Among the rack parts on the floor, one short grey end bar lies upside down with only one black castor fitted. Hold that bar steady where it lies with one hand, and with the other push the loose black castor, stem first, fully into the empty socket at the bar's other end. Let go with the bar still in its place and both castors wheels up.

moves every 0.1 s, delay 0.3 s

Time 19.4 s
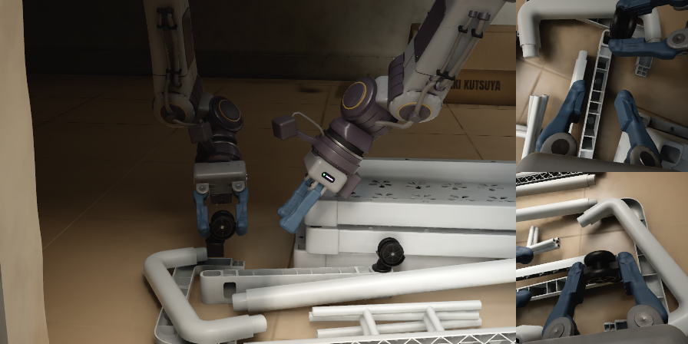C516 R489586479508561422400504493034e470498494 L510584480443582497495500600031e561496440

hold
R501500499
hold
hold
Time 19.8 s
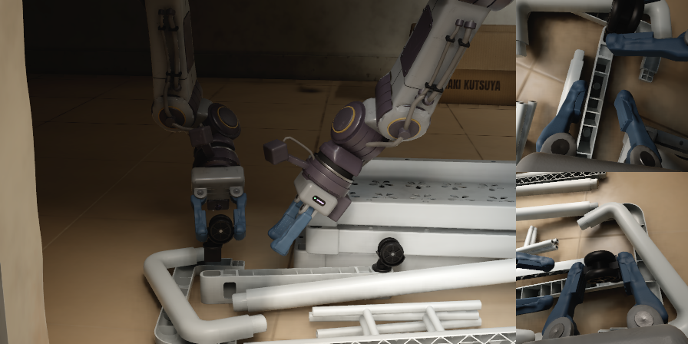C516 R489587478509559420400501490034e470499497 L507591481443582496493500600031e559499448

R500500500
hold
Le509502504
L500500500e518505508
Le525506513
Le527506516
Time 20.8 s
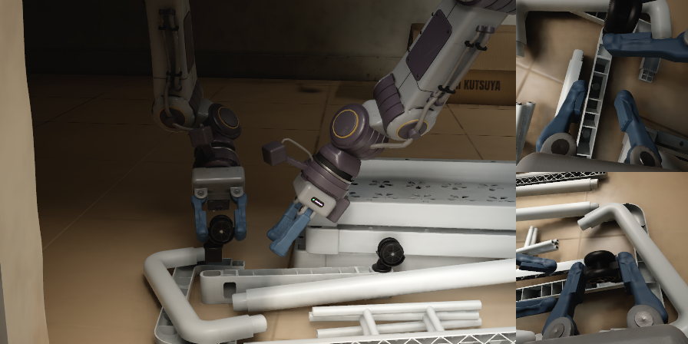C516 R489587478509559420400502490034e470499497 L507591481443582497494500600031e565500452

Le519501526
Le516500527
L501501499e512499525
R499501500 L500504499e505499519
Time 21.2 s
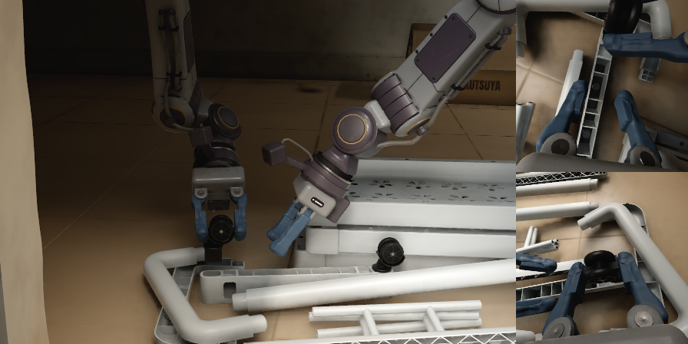C516 R489587478509559420400501490034e470499497 L507591481443582497494500600031e573502459

R499503500 L500507499
R499505500500500501500 L499512499500499500500
R498506500 L498516500
R498507500501500501500 L498518500500499500500
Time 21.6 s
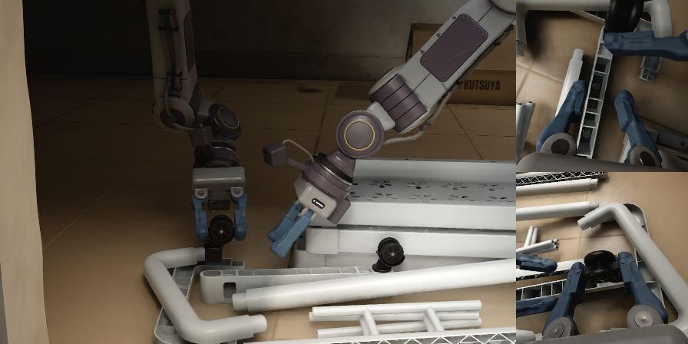C516 R489587478509559420400502490034e470499497 L507592481443582496494500600031e577502468

R498507501 L498517500
R498506500 L499516500
L499513500
L500510499
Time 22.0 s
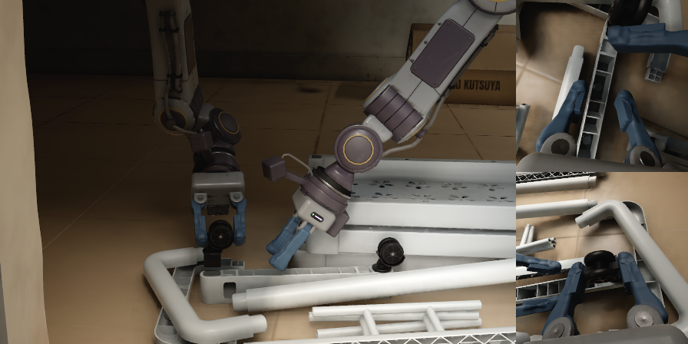C516 R488589478508559420400501490034e470500499 L507597481443582496493500600031e572502470

L500507500
hold
hold
L500500500
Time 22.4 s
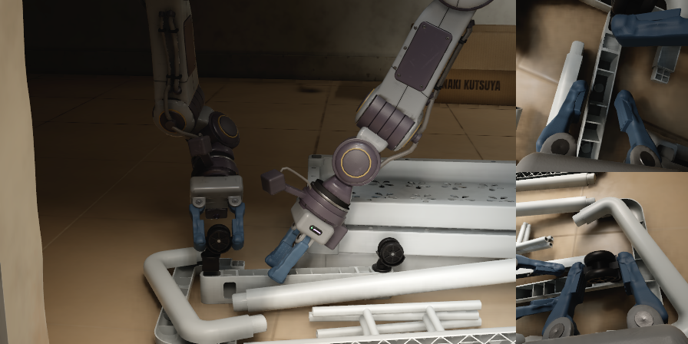C516 R488590478508560420400500490034e470500500 L507601481443582496493500600031e561500473

hold
hold
L501500500500500500469
L500500500
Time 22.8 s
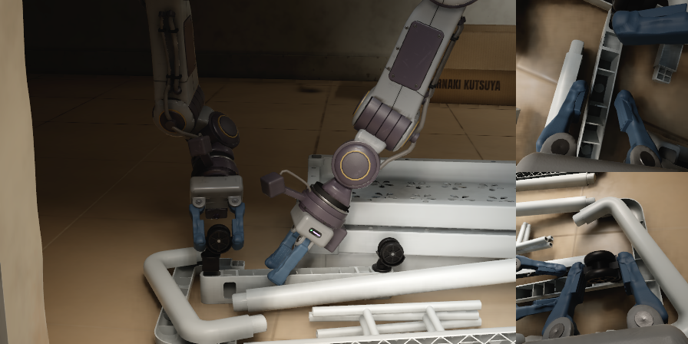C516 R488590478508560420400501490034e470500500 L506601481443582496493500600031e560500474

hold
hold
hold
hold
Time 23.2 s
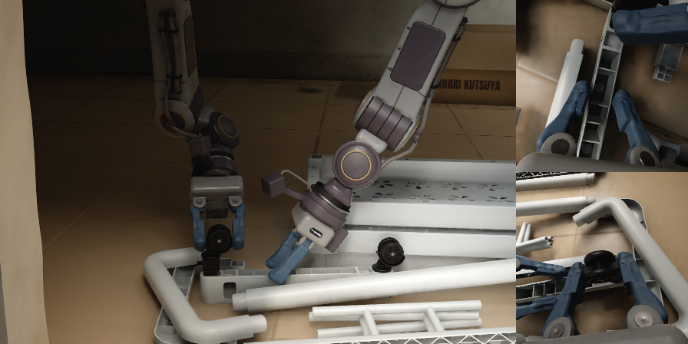C516 R488590478508560420400501490034e470500500 L507601481443582496493500600023e560500473

hold
hold
hold
hold
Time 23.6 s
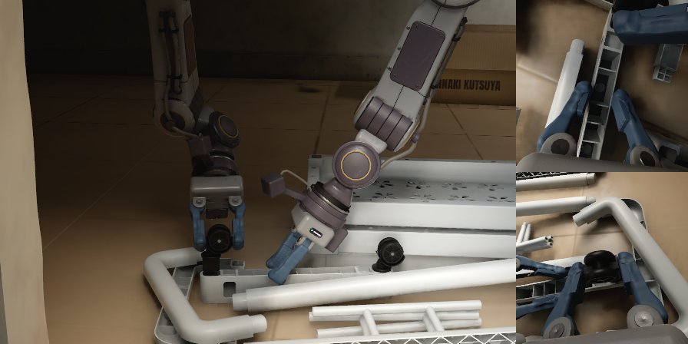C516 R488590478508560420400501490034e470500500 L507601481443582496493500600022e560500473

hold
R500501500500499499500
R500502500
R500503501
R500504501499500499500
R500505501
R500506500
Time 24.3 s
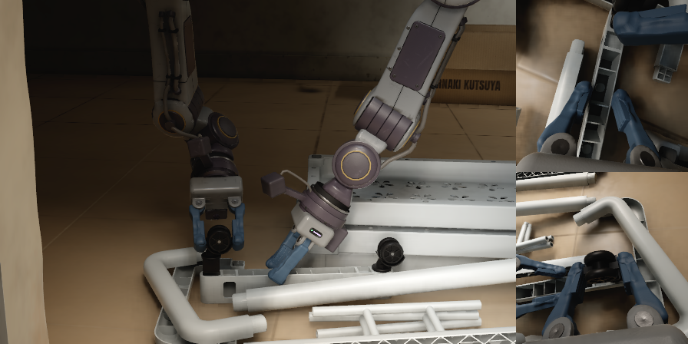C516 R488591478509560420401501490034e470500501 L507601481443582496493500600022e560500473

R500507500
R500509500
R500511501
R500512501
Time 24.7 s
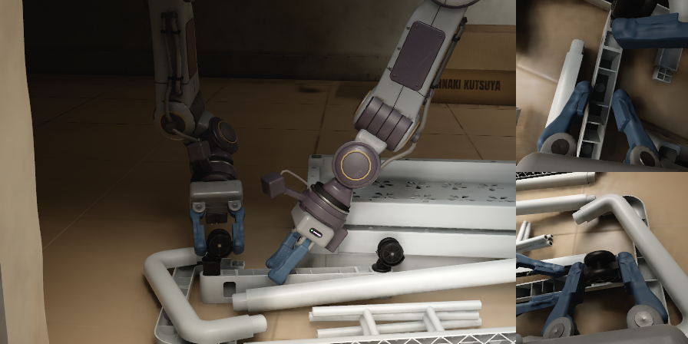C516 R488592478510559420401502490034e471501504 L507601481443582496493500600022e560500473

R500513501
R500512502502500500500
R500510501
hold
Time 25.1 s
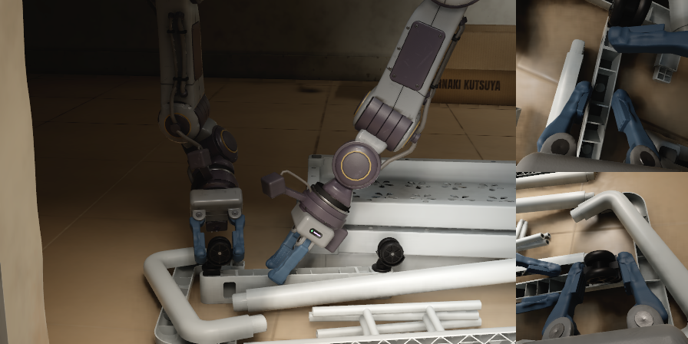C516 R488595478510558419401502489034e474502512 L507601480443582496493499600022e560500473

R500506501
hold
hold
hold
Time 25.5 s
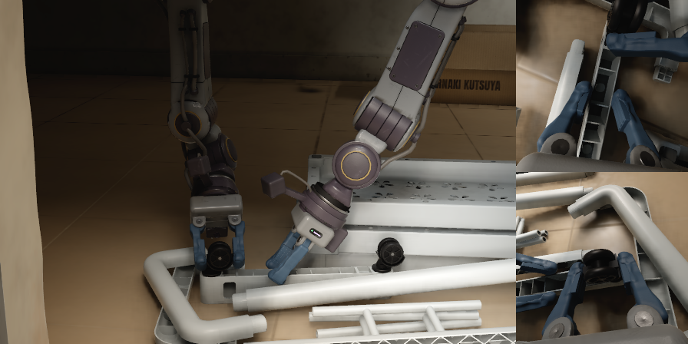C516 R488597478510558419401502490033e476502516 L507601481443582496493500600022e560500474

hold
Re499500492
R501500500
hold
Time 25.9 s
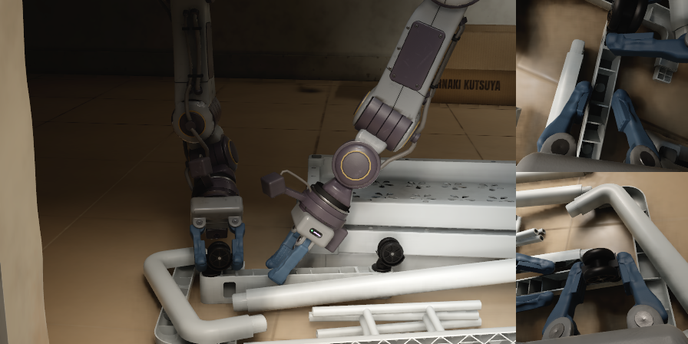C516 R488597478508558419401500490032e477502517 L507601481443582496493500600022e560500473

R500499501e497499484
Re499499489
hold
hold
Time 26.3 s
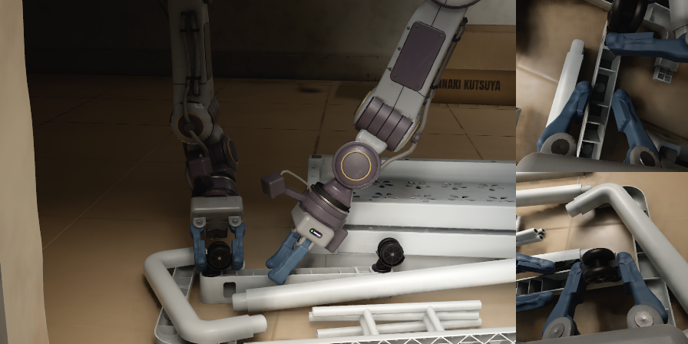C516 R488597478509559420401501490032e476502513 L507601481443582496493500600022e560500473

R501499500
hold
hold
hold
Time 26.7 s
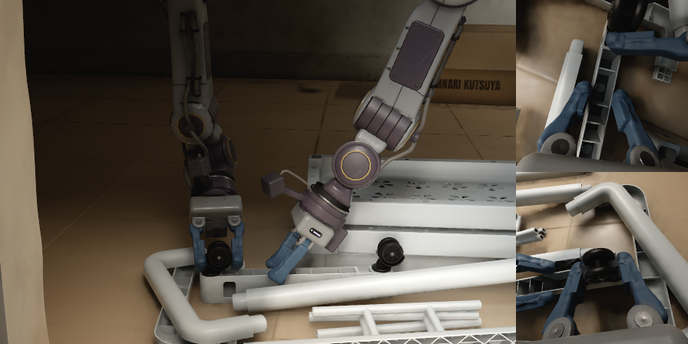C516 R488597478509559420401501489032e476502511 L507601481443582496493500600022e560500474

R500500500
R500501500500500499518 L500500500500500500510
L500500500500500500508
hold
hold
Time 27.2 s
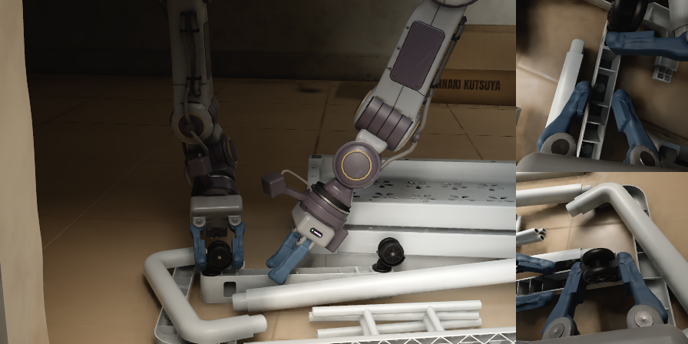C516 R488597478509559420401501490032e476502511 L507601481443582496493500600022e560500474

hold
hold
L497500500
R498497501 L498497499
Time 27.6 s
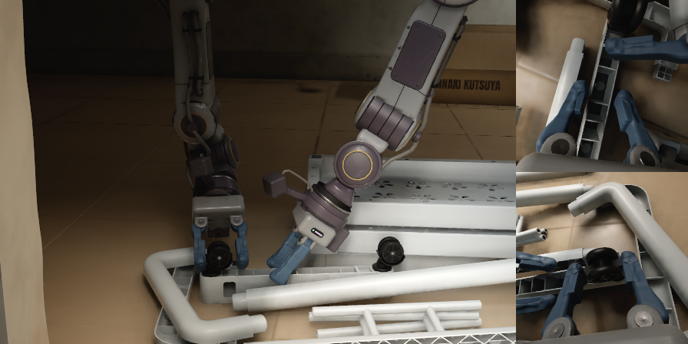C516 R489597478510559420401502489044e476502512 L507601481443582496493500600030e560500474

R501492503 L500491500
R502483504 L504481500
R501474505501500500500e490491455 L507470500500500500540
R500466510504500500500 L511460500500500500540
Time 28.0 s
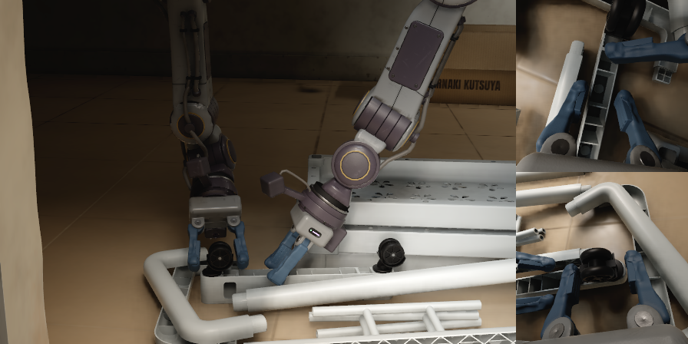C516 R488597479510559420401502489050e475502509 L506601481443582496493500600030e562501473

R498462513507500501500 L515456501500500500540e558496485
R497470511507500501500e496488466 L513465502500500500537
Re490496490
R498493503e484503510
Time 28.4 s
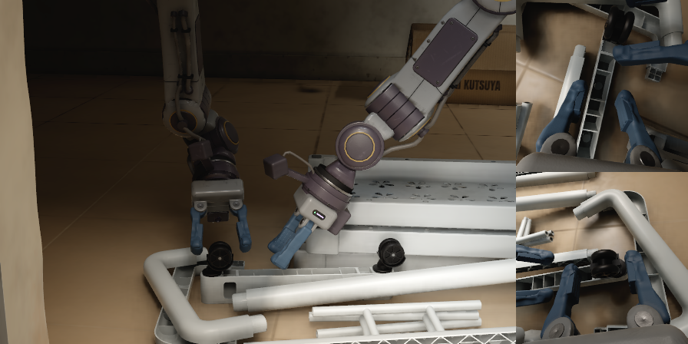C516 R489589481510561422401503490050e473498493 L508592480443582496493500600039e580501467

Re481506521
Re479507525
Re479507528 L500500500
Re479506529
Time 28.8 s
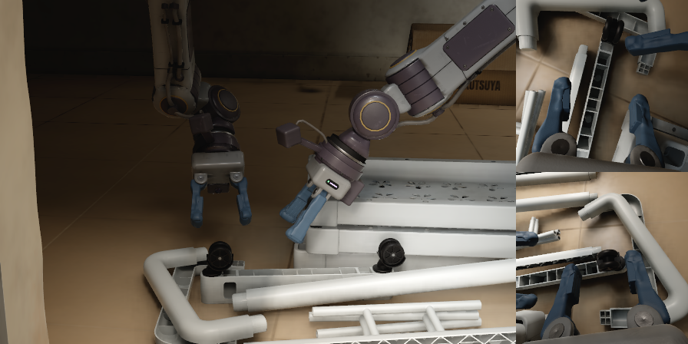C516 R488583483509566425401502490050e469497492 L511585481443582496493500600070e586500466

Re480505530
Re481503530
Re483502531
Re485501531
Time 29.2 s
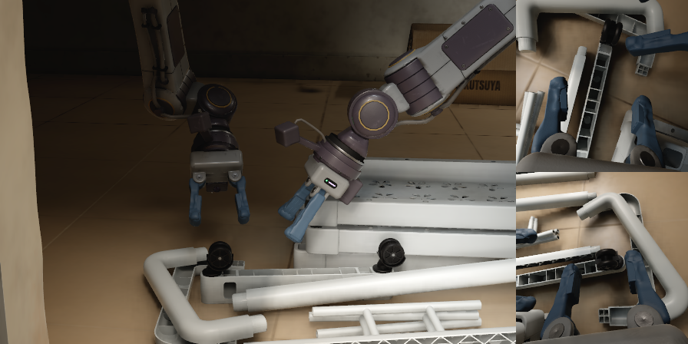C516 R488583484509566425401502490050e464499498 L511585481443582496493500600072e586500466

Re487500531
Re489500530
Re490499530
R498497502501500500522e488497527 L502497500
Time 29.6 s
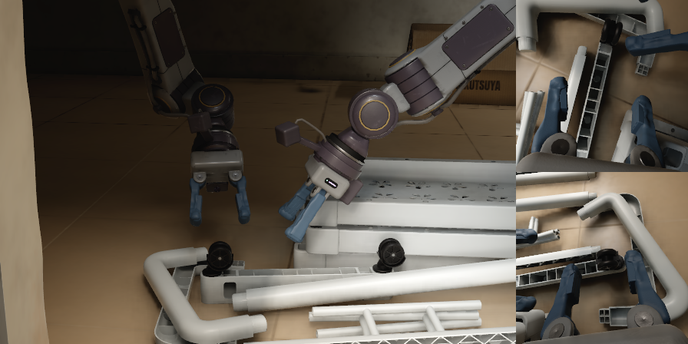C516 R488583483509566425401502490050e457499510 L511585481443582496493500600072e586500466

R497485508505500501500e474491516 L508483501
R498473514509500501500 L514471501
R499470515510500501500 L516468501
R500475512509499501500 L514474500
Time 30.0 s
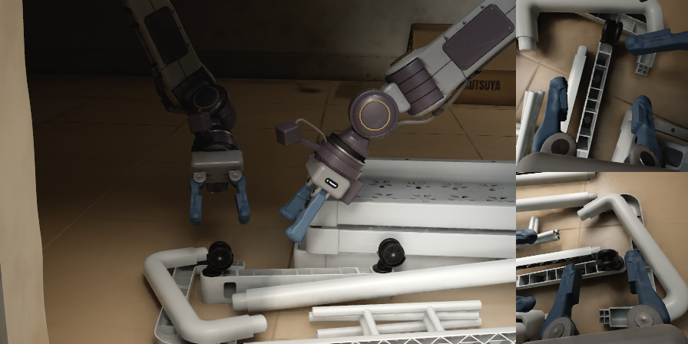C516 R488583484509566426401502490050e453498518 L511584481443582496493500600072e587500465

R499485507 L508484500
R499493504
R499498503501500500500 L501497501
hold
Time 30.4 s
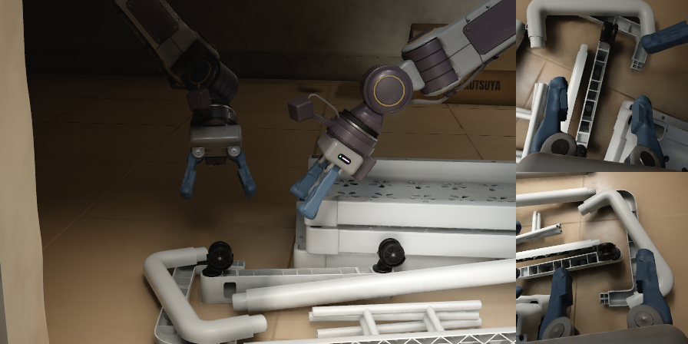C516 R488575488508573432401502490072e445495517 L516576481443582496493500600072e594498463

hold
R501500500
hold
hold
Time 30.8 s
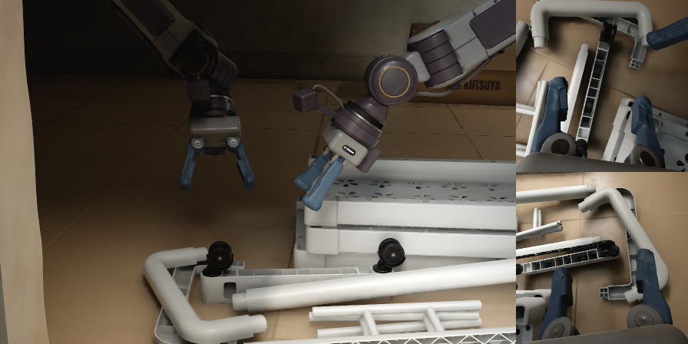C516 R487573489508575434401502490072e443494517 L517574481443582496493500600072e596498463

hold
hold
hold
hold
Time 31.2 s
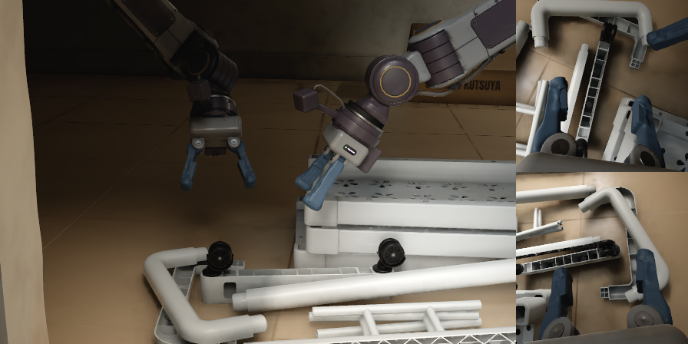C516 R487573489508575434401502490072e443494517 L517574481443582496493500600072e596498463

hold
hold
hold
hold
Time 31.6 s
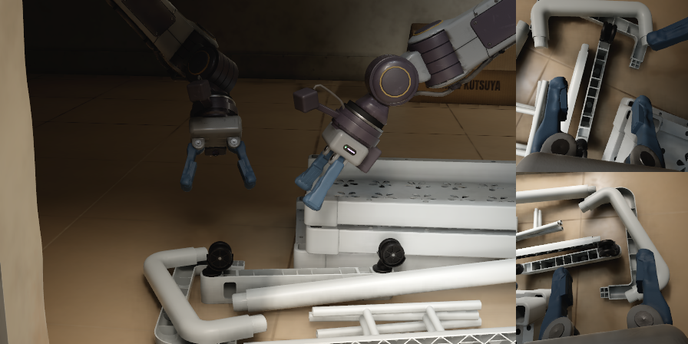C516 R487573489508575434401502490072e443494517 L517574481443582496493500600072e596498463

hold
hold
hold
hold
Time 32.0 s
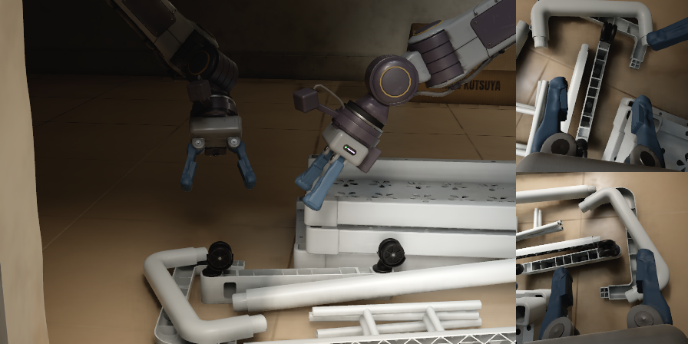C516 R487573489508575434401502490072e443494517 L517574481443582496493500600072e596498463

done
